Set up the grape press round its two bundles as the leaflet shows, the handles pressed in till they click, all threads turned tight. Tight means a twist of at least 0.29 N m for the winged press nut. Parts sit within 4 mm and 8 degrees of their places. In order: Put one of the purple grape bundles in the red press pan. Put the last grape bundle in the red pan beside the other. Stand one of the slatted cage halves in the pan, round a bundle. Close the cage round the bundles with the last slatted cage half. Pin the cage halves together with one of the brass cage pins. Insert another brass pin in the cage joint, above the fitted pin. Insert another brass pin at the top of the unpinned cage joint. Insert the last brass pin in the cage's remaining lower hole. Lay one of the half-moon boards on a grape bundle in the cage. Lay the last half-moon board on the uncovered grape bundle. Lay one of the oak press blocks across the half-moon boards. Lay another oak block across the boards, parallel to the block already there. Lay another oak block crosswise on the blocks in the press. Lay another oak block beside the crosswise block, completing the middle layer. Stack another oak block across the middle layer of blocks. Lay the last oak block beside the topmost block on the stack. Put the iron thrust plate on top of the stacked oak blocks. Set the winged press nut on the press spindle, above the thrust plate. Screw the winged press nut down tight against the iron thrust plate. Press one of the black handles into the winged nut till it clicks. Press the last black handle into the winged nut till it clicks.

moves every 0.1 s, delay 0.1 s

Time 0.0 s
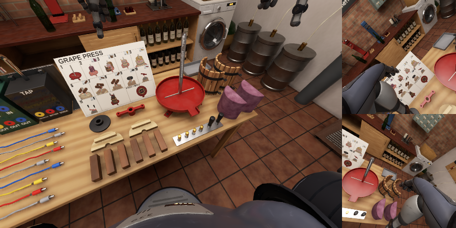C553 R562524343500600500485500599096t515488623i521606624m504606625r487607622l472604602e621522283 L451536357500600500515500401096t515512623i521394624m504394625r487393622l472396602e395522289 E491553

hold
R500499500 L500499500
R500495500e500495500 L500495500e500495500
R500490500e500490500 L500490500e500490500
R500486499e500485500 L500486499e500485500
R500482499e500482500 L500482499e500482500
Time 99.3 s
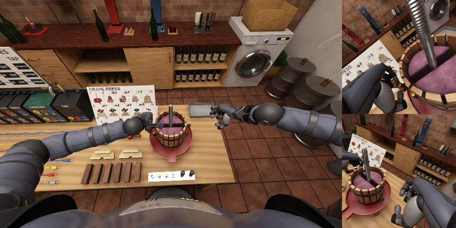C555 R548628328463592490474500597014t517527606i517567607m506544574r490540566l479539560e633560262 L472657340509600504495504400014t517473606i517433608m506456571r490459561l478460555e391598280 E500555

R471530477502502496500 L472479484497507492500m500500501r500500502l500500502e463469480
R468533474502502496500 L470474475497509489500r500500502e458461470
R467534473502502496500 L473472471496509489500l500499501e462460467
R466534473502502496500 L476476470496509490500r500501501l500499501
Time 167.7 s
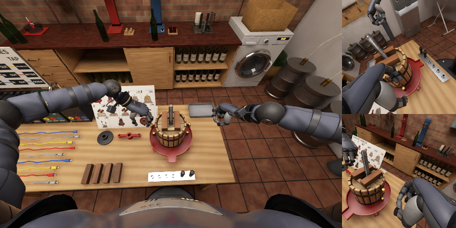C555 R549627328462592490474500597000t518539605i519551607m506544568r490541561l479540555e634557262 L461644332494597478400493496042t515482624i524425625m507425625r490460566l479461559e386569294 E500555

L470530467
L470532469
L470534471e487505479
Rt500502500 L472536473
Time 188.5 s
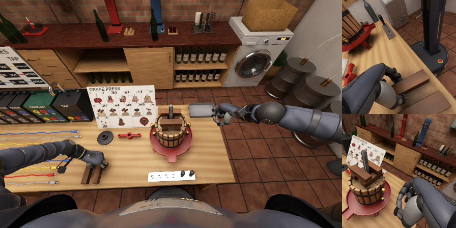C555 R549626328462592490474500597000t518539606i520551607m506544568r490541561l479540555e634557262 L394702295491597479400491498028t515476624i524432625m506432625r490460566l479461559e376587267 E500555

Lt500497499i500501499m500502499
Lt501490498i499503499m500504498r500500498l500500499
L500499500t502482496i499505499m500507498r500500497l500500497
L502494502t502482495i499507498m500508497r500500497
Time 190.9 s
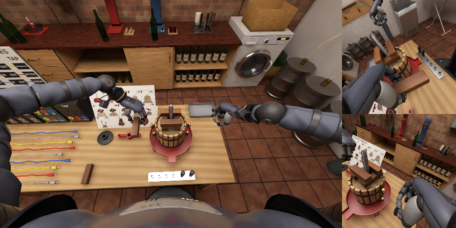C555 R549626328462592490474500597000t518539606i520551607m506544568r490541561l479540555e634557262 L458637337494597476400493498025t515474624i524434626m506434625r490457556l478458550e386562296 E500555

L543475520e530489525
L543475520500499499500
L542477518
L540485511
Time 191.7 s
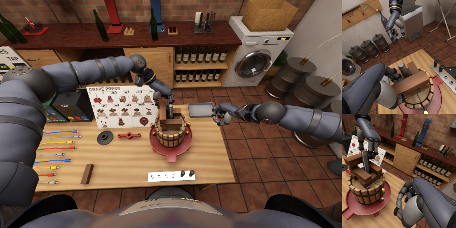C555 R549626328462592490474500597000t518539606i520551607m506544568r490541561l479540555e633557262 L491624348495597475400494497025t515474624i524434626m506434625r490457556l478458550e410558312 E500555

hold
hold
hold
L499501499
L498503499
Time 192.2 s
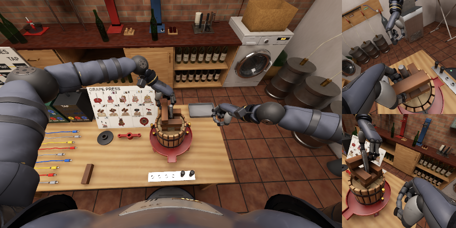C555 R549627328462592490474500597000t518539606i520551607m506544568r490541561l479540555e634558262 L492625347496597475400495497025t515474624i524434626m506434625r490457556l478458550e411558313 E500555

L497505499
L497505499500499501500t500487497i499506498m500507498
L499505500t500496499i500502499m500502499
L500505500500500500500t500501500i500499500m500499500
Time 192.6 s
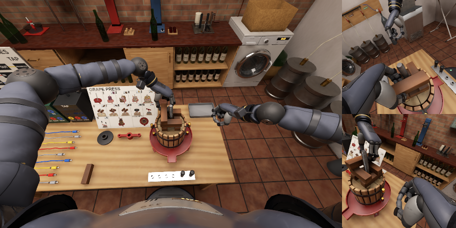C555 R549627328462592490474500597000t518539606i520551607m506544568r490541561l479540555e634558262 L491627347495597475400494497025t515474624i523434626m506434625r490457556l478458550e411559312 E500555

Lt500502500i500498500m500498500
Lt500503500i500497500m500497500
Lt500504500i500496500m500496500
Lt500504500i500495500m500495500r500502504l500501503
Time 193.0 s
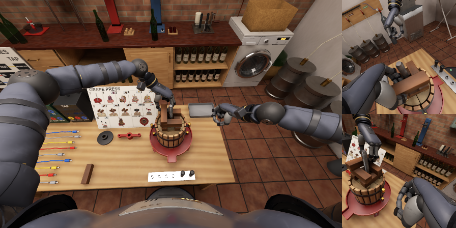C555 R549627328462592490474500597000t518539606i520551607m506544568r490541561l479540555e634557262 L491628347495597475400494497030t515477624i524432625m506431626r490457556l478458550e411560312 E500555

Lt500502500r500501504
Lr500502507l501502506
L500499500r500501504l501501503
L500494502r500500503
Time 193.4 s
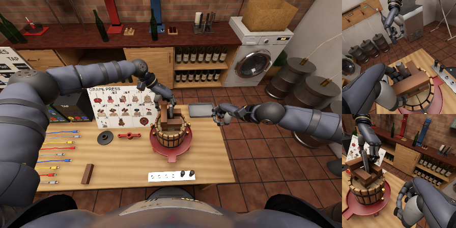C555 R549627328462592490474500597000t518539606i520551607m506544568r490541561l479540555e634558262 L491628347495597475400494497038t515480624i524427625m506427626r490459560l478460554e411560312 E500555

L499487505r500500502l500500502
L497477507r500500502
L492470508r500500502
L483476503r500500502l500500502e488485496
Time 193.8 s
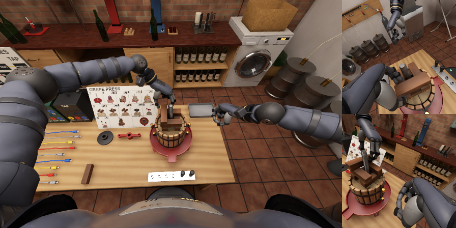C555 R549627328462592490474500597000t518539606i520551607m506544568r490541561l479540555e634558262 L491622349495597475400494497039t515480624i524427625m506426626r490459564l478461558e411557313 E500555

L474489495t500502500i500498500m500498500
L465504487500500501500r500501501
L459515481501500501500
L457523478e465505477
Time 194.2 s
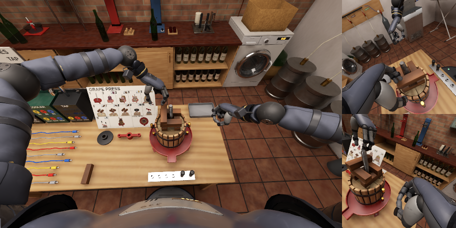C555 R549627328461592490474500597000t518539606i520551607m506544568r490541561l479540555e633557262 L480617347495597475400494496041t515481624i524425625m506425626r490459566l478461559e402554309 E500555

Re500498501 L458526477500501501500
L459526477
L460527477
L460528478
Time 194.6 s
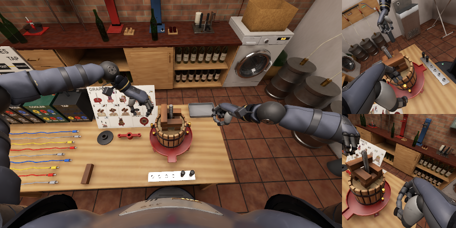C555 R549626328462592490474500597000t518539606i520551607m506544568r490541561l479540555e634557262 L461627338493597476400493497042t515482624i524425625m506424626r490460566l478461559e388556298 E500555

L460528478501500501500
L459529478
L460530478
L461530479500501500500e486506478
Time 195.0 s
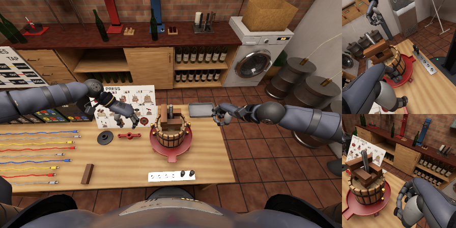C555 R549626328462592490474500597000t518539606i520551607m506544568r490541561l479540555e634557262 L444640328493597477400492497042t515482624i524425625m506424626r490460566l478461559e377561286 E500555

L461530480e488505479
L461531480500500501500e489506479
L462532479e491507481
L462532479e493507483
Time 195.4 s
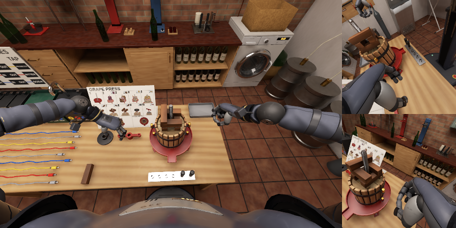C555 R549627328462592490474500597000t518539606i520551607m506544568r490541561l479540555e634557262 L426653319492597477400492498042t515482624i524425625m506424626r490460566l478461559e371564276 E500555

L462532480e495507486
L462532480501501501500
L461532480
L462531480
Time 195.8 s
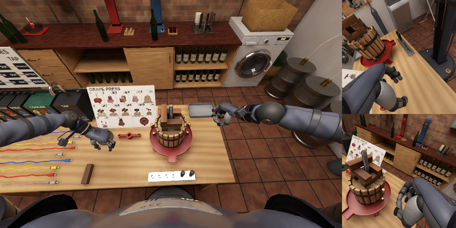C555 R549627328462592490474500597000t518539606i520551607m506544568r490541561l479540555e634557262 L410668310492597478400491498042t515482624i524425625m506424626r490460566l478461559e369567269 E500555

L462532480
L462532480
L463531480
L466529482
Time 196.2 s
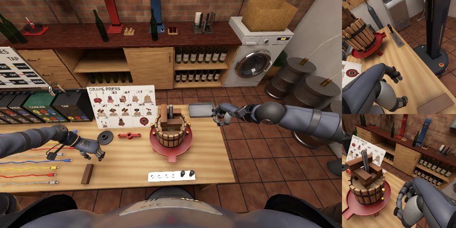C555 R549627328462592490474500597000t518539606i520551607m506544568r490541561l479540555e634557262 L393682302491597478400491498042t515482624i524425625m506424626r490460566l478461559e369573266 E500555

L471525484501500501500e506515501
L480518489
L487511493
L495506497
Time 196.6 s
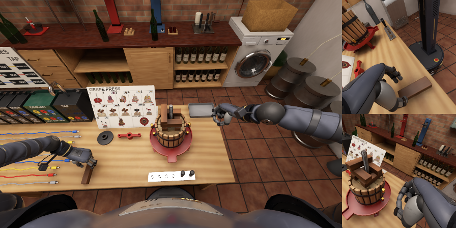C555 R549627328462592490474500597000t518539606i520551607m506544568r490541561l479540555e634557262 L381692295491597479400490498042t515482624i524425625m506424626r490460566l478461559e372580265 E500555

hold
hold
hold
L500503500
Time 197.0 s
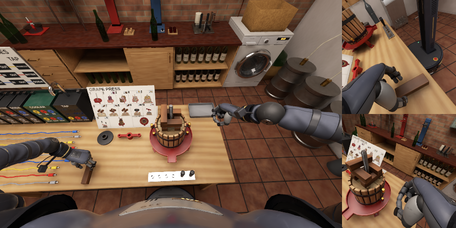C555 R549627328462592490474500597000t518539606i520551607m506544568r490541561l479540555e634557262 L379694294491597479401490498042t515482624i524425625m506424626r490460566l478461559e372581266 E500555

L501507500
L501513500500500499500
L501516500t500495500i500504500m500505500
L501514500i500505500
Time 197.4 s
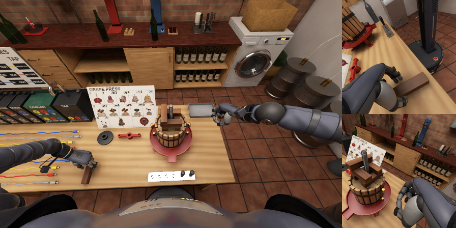C555 R549627328462592490474500597000t518539606i520551607m506544568r490541561l479540555e634557262 L379698294492597479400491498042t515482624i524425625m506425626r490460566l478461559e374585267 E500555

L500510500t500495500i500505500m500506500
Lt500496500i500505500m500506500
L500501500t500496500i500505500m500506500
Lt500496500i500505500m500506500
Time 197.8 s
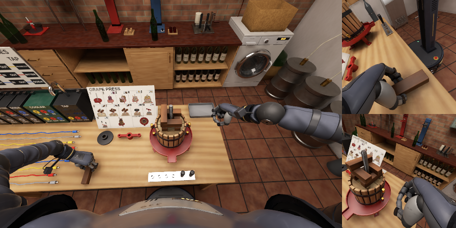C555 R549627328462592490474500597000t518539606i520551607m506544568r490541561l479540555e634557262 L379702294492597479400491498029t515476624i524432625m506432626r490460566l478461559e377589268 E500555

Lt500501500i500505500m500500499
Lt501495499i500502499m500503498r500500499
Lt501487497i499504498m500506497r500500497l501500498
L500499500t502481495i499506498m500508497
L503494501t502482495i499507498m500509497r500500497l501499497
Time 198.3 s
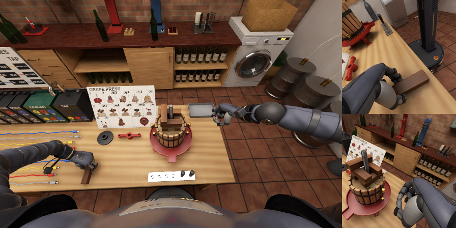C555 R549627328462592490474500597000t518539606i520551607m506544568r490541561l479540555e634557262 L379702294491597479400491498026t515475624i524434625m506434625r490460564l479461558e377589268 E500555

L507487504i499508498r500500497
L514477509t501483496r500500497l500500498
L522469514r500500497l500500498
L529465519r500500497l500500498
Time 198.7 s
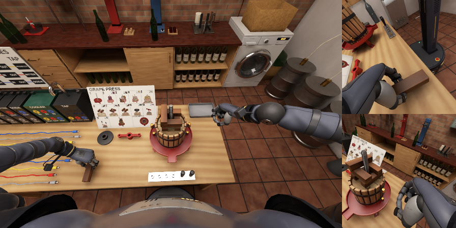C555 R549627328462592490474500597000t518539606i520551607m506544568r490541561l479540555e634557262 L384695297491597479400491498025t515474624i524434625m507434625r490460561l479460555e374584267 E500555

L534466524
L537467527499500499500r500499498l500499498
L537468527
L537468527
